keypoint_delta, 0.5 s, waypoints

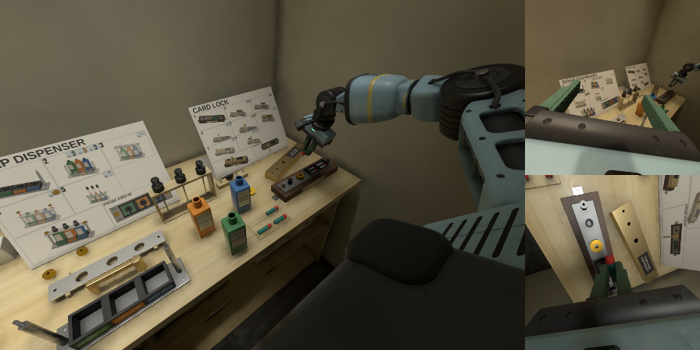R 164 410 637, -18 96 24, -58 -30 76, 13. L -451 142 34, 5 7 100, 99 14 -6, 110. Base. Head -38 40. Camera 563, 0 64 77, 100 0 0

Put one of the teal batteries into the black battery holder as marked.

R500500500498498503503501496 L500500500 B500427501 E501500
